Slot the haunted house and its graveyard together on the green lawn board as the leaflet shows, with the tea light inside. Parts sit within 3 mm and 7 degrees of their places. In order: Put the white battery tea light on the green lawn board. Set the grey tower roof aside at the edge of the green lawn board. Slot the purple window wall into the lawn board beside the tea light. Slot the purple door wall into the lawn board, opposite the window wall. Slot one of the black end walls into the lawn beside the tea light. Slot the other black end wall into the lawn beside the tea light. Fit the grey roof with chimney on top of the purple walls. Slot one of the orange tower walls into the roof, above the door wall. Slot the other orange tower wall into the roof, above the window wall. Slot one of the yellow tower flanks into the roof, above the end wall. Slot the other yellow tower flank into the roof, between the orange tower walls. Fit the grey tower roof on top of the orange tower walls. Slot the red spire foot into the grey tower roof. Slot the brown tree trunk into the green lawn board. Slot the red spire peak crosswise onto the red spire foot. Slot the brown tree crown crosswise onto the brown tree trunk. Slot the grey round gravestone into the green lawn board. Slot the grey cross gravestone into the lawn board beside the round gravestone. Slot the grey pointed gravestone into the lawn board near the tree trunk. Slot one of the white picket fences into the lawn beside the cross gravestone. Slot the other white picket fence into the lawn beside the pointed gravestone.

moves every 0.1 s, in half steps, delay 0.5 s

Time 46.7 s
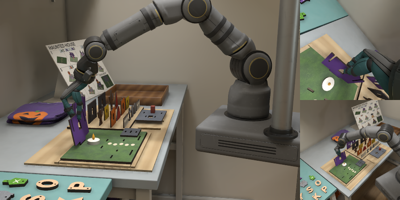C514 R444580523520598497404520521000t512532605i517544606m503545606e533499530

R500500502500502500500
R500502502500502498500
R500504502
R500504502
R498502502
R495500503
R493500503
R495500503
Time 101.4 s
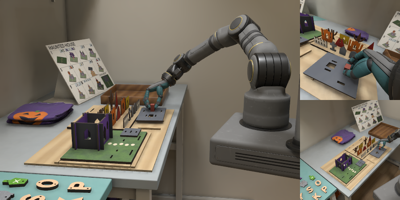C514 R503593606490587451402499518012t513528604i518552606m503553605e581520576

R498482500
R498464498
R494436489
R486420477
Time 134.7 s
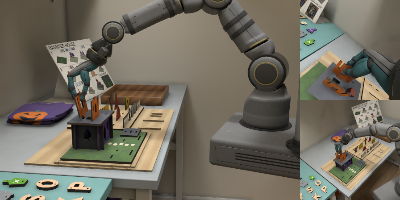C514 R448564517502598479401505516000t513531604i518544606m503543605e548493529

R498502502
R496500501
R493500503
R495500503
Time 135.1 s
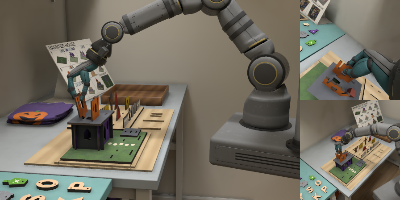C514 R448564517502597478401506514000t513531604i518544606m503543605e547493531

R498502502
R500504502
R502504500
hold
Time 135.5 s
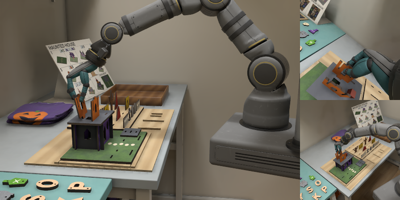C514 R447565517502597478401506514000t513531604i518544606m503543605e547494531

hold
hold
R506498501502502513500
R515498499501504527500
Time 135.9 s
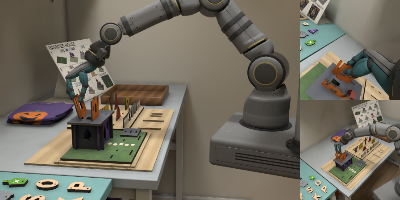C514 R446565517502597478401506514000t513531604i518544606m503543605e546494531

R521498498502504533500
R521500498504502531500
R516504499506500524500m500498500
R513506498504500519500
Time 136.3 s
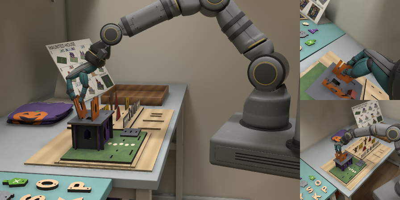C514 R447565517502597478401505514000t513531604i518544606m503543605e546494531

hold
R502504500t500506499i500496499
Rt500502500i500499500m500500499
Rt500499500i500501500m500501500
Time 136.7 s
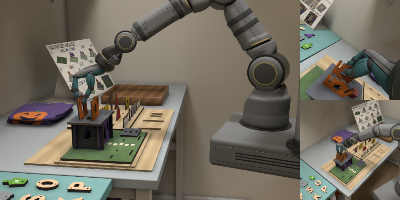C514 R449565517483596480402486516000t513531604i518544606m503544605e553490529

Rt500499500i500502500m500502500
Rt500498499i500502499m500502500
Rt500498500i500506501m500503500
Rt500495499i500510500m500507499
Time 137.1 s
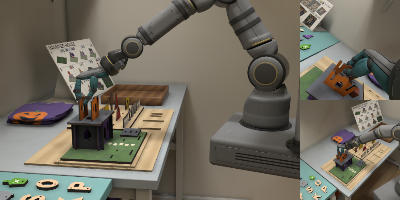C514 R450566516476595482403479516000t513531604i518544606m503544606e555488527

Rt500493500i500514500m500508500
Rt500496500i500509499
Rt500499500i500504499
Rt500502500i500499499
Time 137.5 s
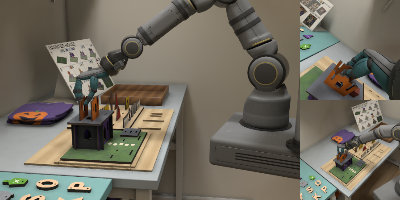C514 R450566516477595482403480516004t513528605i518543606m503546606e554488527

hold
Ri500499500
hold
hold
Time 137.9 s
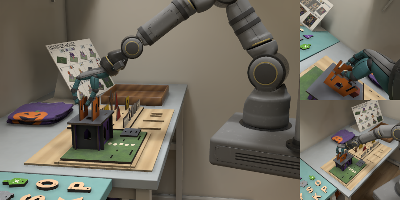C514 R450566516477595482403480516019t513523604i518555606m503553605e554488527

hold
hold
hold
hold
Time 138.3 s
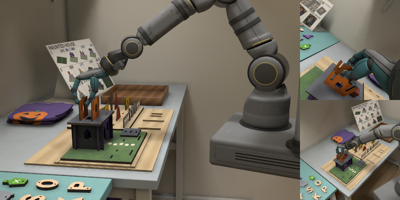C514 R450566516477595482403480516016t513525604i518554605m503554606e554488527

R505484505
R509466508
R508440510
R507428516
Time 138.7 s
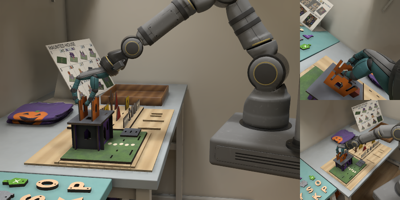C514 R450566516477595482403480516016t513525604i518554605m503554606e554488527

R505444546502500498500
R509474581505500493500
R508510607506500489500
R508532616506500489500e496524564
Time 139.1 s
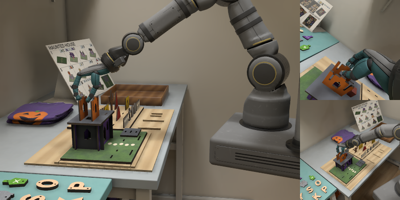C514 R451563517477595482403479516016t513525604i518554605m503554606e556487527

R510544618508500489500e492530564
R510546618508502489500e491532559
R510548618511502488500
R510548618511502488500
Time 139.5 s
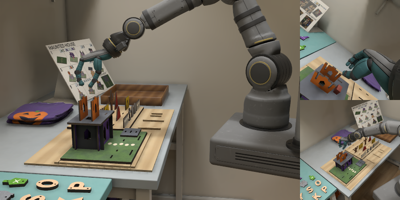C514 R452554527479596484403481516016t513525604i518554605m503554606e561486531

R510548618511502488500
R510548616508502489500
R510548616508500489500
R510546614508500489500
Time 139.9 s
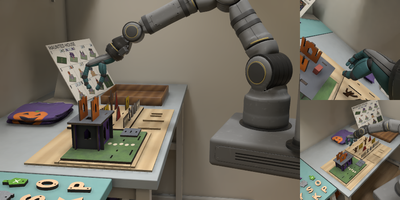C514 R454562549486598488402488515016t513525604i518554605m503554606e560491542

R510546604508502489500
R508546587508502491500
R504544554
R501538525
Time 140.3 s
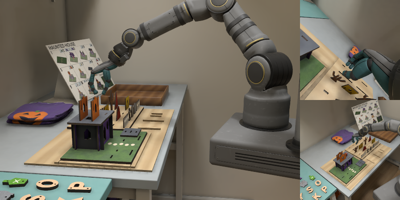C514 R456571570493600494401494516016t513525604i518554605m503554606e557498552

R501524504
hold
hold
hold
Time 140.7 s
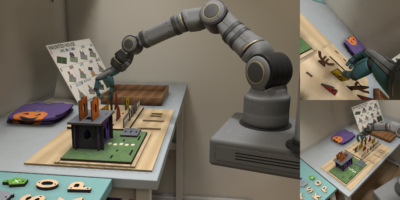C514 R458580589500600499401500516016t513525604i518554605m503554606e554508559

R500510500
R500522498502500500500
R500530498
R500528500
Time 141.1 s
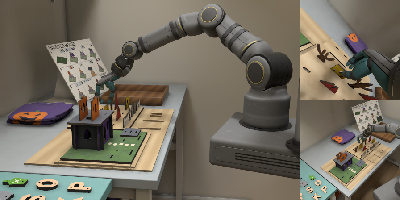C514 R458584590500600500401500516016t513525604i518554605m503554606e553511561

R500518500
R500508500
hold
Rt500502500i500497500m500496500
Rt500504500i500495500m500494500
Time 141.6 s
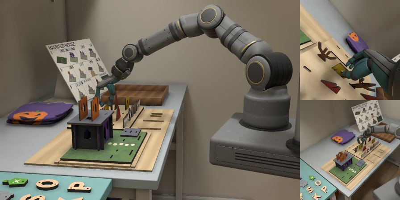C514 R458587590500600500401500516016t513525604i518554605m503554606e552512561

Rt500504500i500495500
Rt500504500i500494500m500494500
Rt500504500i500494500m500494500
Rt500504500i500494500m500494500
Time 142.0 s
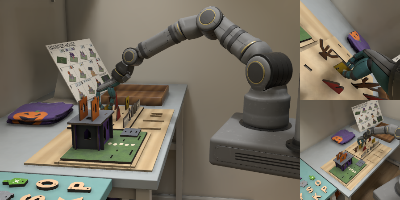C514 R458590590500600500401500516016t513525604i518554605m503554606e552513561

Rt500504500i500495499
Rt500502499i500497499m501498499
Rt500506498i500496498m501498498
hold
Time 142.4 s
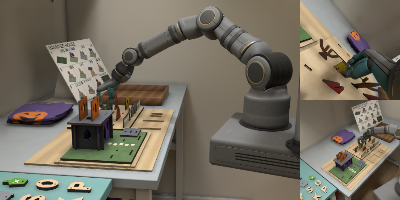C514 R458590590500600500401500516007t513529604i518548606m503548606e552513561

R500498500t501508498i500496499m500497499
R500488500
R500478500
R502470500
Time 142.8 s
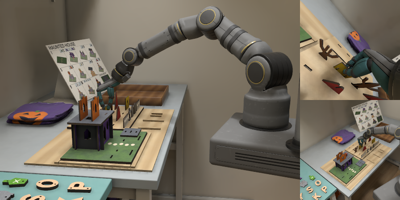C514 R458590590500600500401500516001t513530605i518544606m503544606e552513561

R502470500
R502480500
R500490502
hold
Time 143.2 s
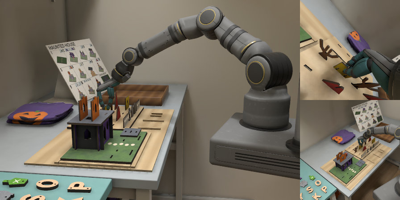C514 R458589590500600500401500516000t513531604i518544606m503544606e552512561

hold
hold
R500484500
R500466500
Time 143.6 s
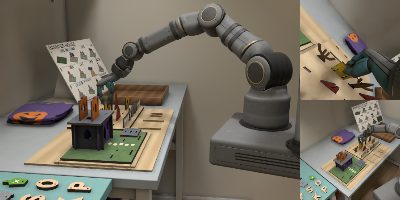C514 R459585590500600501401500516000t513531605i518544606m503544606e553510560

R500440500
R501420496
R499402485
R499396473
R497410461500492500500
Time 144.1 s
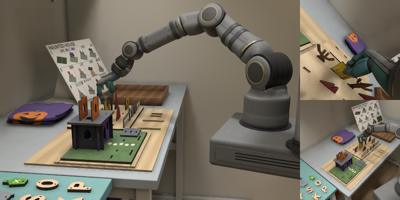C514 R458584590500600500401500516000t513531605i518544606m503544606e553510560

R499428455500482500500e516482491
R498446449498470502500e514492503
R499456445498464502500e511498506
R497466440498460502500
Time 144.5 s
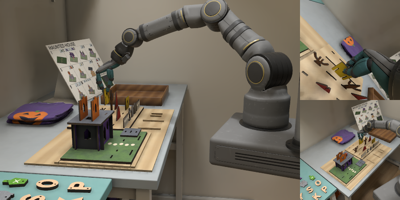C514 R458570589500600501401500516000t513531605i518544606m503544606e555505557

R496474436498458502500
R496480434498456500500
R497484432498456500500
R497486430498458502500
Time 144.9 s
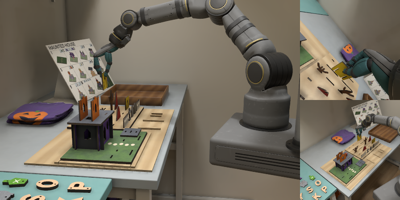C514 R458556581499600500400499506000t513531605i518544606m503544606e557500555

R497488430498458502500
R497488430498458502500
R497486432498458502500
R497486432498458502500
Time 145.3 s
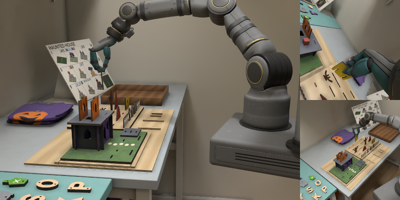C514 R457551569499600499402499480000t513531605i518544606m503544606e558501556

R497488432498458500500
R497488432500458500500
R497488430500458502500
R497486430498458502500
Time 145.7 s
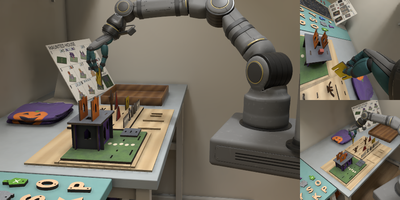C514 R457548556498600498411498454000t513531605i518544606m503544606e556502556

R497488432498458502500i499495498m500496498
R495488432498458502500
R497488432498458502500
R497486430498458500500
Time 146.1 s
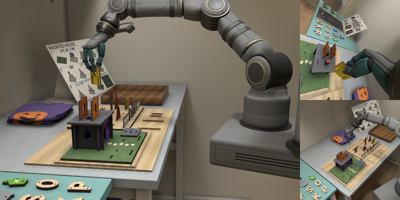C514 R456546543498600497427497432000t513531605i518544606m503544606e551505555

R497486430498458500500
R497490430500458502500
R496496434500460502500
R499516451500472500500
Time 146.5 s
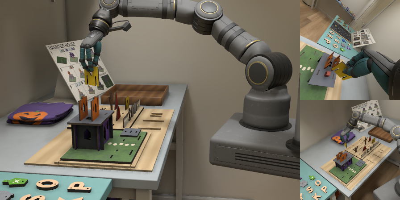C514 R455544530498600496448495415000t513531605i518544606m503543606e545508551

R498538469498484500500
R500542488
R501534496
R502518500
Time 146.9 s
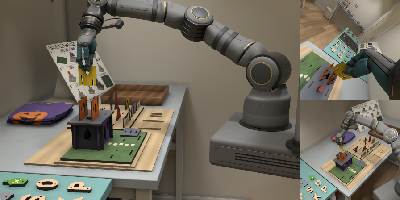C514 R455541517499600494472494404000t513531605i518544606m503543606e536513544

hold
hold
hold
R502504502500496500500
